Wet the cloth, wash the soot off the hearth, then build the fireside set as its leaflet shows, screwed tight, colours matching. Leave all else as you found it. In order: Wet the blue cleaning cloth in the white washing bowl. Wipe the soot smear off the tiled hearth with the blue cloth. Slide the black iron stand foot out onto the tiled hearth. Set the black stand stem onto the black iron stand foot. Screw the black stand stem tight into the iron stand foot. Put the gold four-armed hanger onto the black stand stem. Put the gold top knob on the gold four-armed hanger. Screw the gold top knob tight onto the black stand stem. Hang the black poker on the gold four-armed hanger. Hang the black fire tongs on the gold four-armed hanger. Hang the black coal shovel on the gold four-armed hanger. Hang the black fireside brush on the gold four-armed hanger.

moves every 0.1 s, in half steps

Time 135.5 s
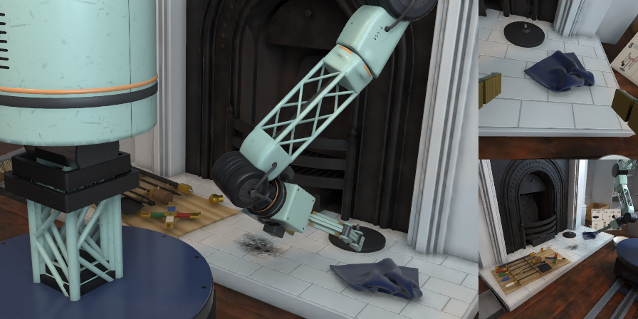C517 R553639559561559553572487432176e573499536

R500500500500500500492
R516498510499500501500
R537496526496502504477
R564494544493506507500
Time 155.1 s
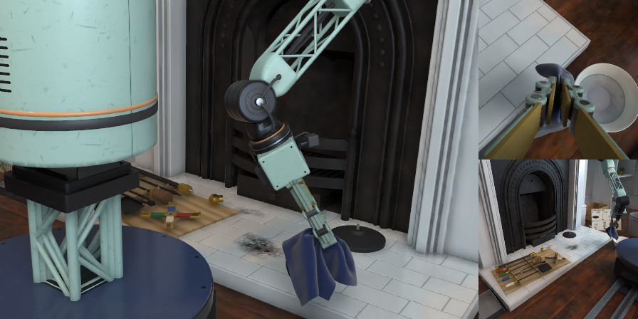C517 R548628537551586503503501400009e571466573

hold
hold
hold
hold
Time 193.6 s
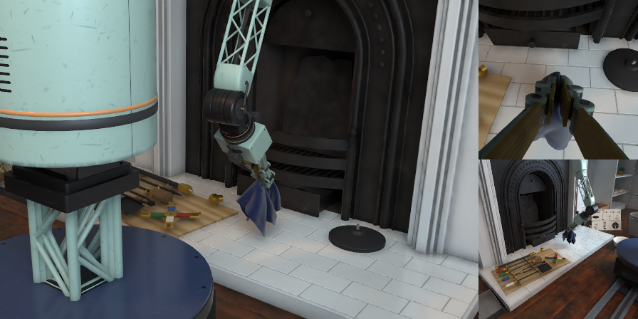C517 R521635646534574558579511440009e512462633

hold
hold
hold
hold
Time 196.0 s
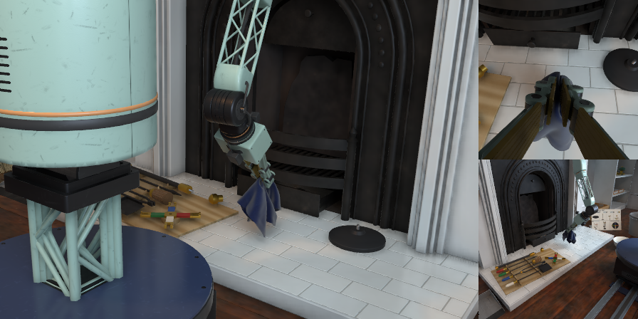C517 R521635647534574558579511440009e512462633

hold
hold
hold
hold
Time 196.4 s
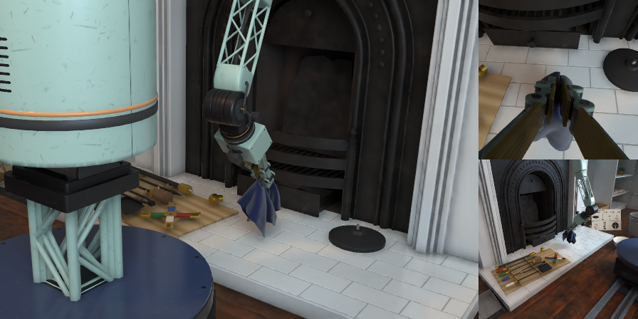C517 R521635647534574558579511440009e512462633

hold
hold
hold
hold
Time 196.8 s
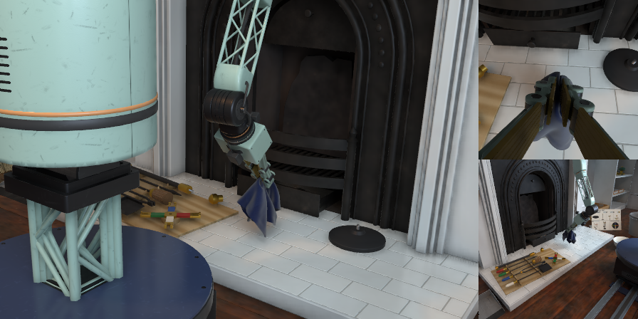C517 R521635647534574558579511440009e512462633

hold
hold
hold
hold
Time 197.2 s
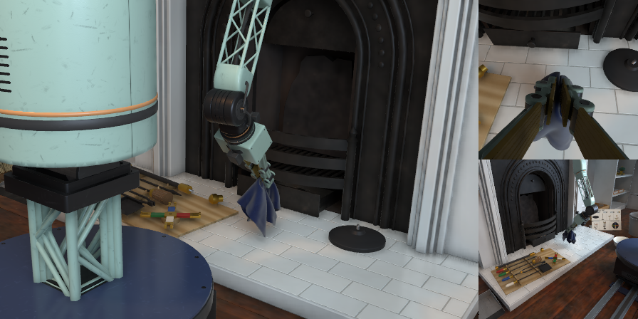C517 R521635647534574558579511440009e512462633

hold
hold
hold
hold
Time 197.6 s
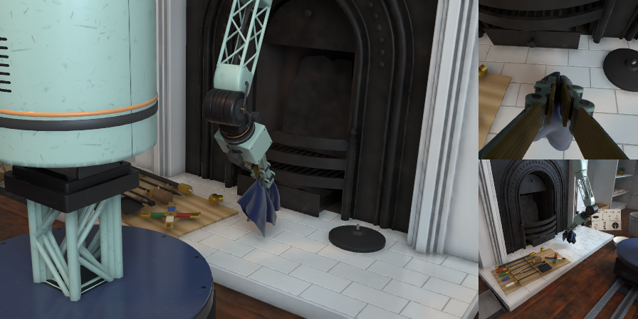C517 R521635647534574558579511440009e512462633

hold
hold
hold
hold
hold
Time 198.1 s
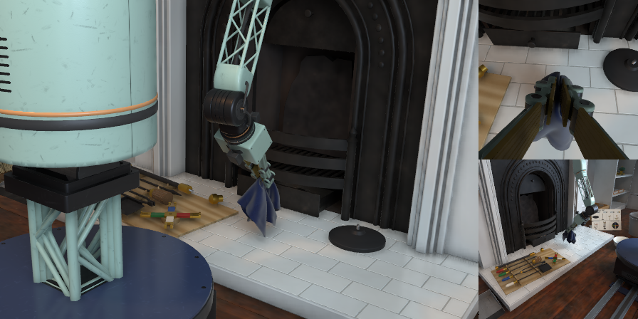C517 R521635647534574558579511440009e512462633

hold
hold
R523498483500506500500
R548496463500512500500
R574492444500516500500
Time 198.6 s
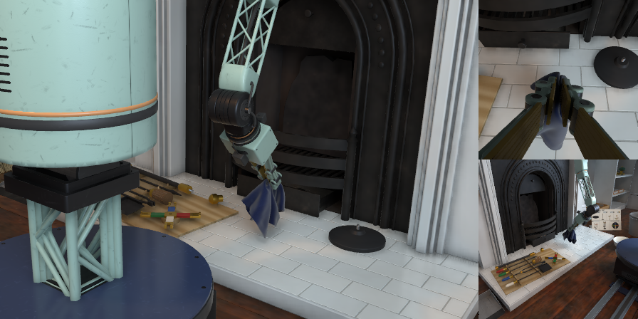C517 R527635641537574556576511436009e516462630

R591490432499520499500
R599490427499524499500
R596492427499524499500
R596492427500524497500
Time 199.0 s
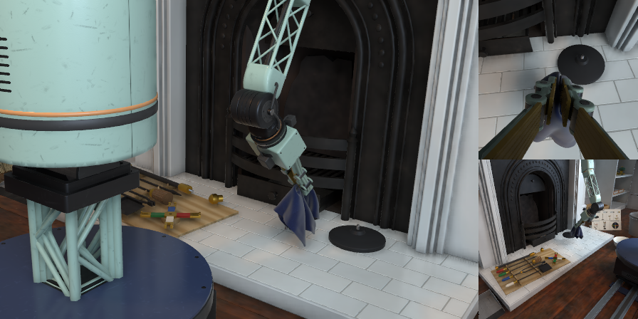C517 R549633626545574550566511425009e536460617

R596492427501524496500
R598490425500524494500
R598490425501524493500
R598490428501524493500
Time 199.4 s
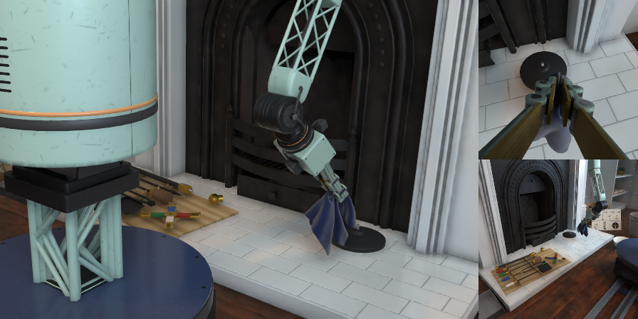C517 R570631609555572544554510416009e552459601

R596494430501524493500
R589510434501522493500
R578532442501518493500
R555552459501512496500
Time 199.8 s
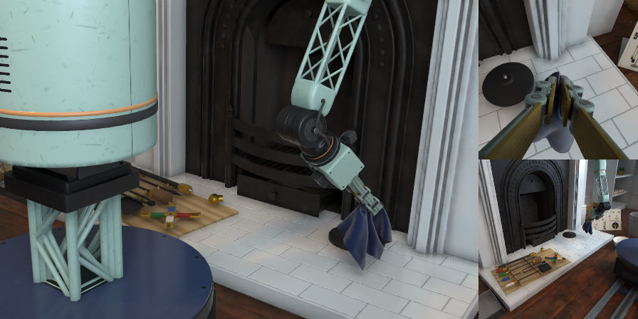C517 R588635596562569537543510410009e564463586

R534566475501508499500
R520572483
R517572486500504500500
R514572489
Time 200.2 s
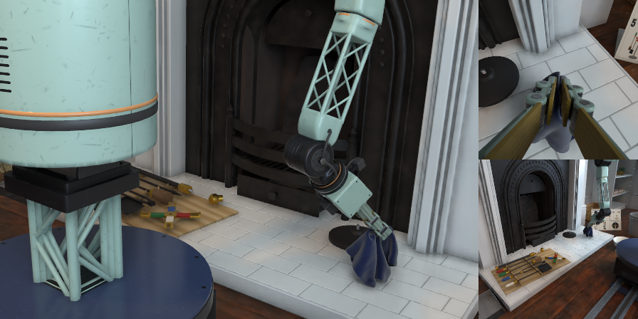C517 R594650592564568536540511409009e565477578

R514574489
R514574486501502501500
R514570486
R511558492501502501500
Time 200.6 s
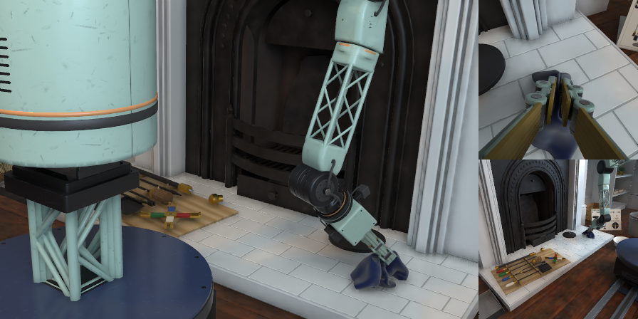C517 R597666589564568537540512409009e564492571

R507544493
R503524494
hold
hold
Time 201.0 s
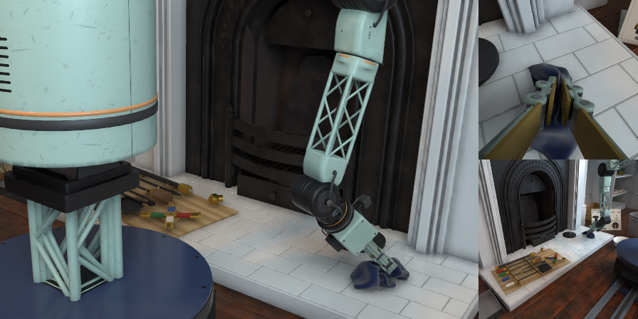C517 R598670588564568537540512409009e564497568

hold
hold
R500500500500500500540
R500500500500500500540
R500500500500502500540
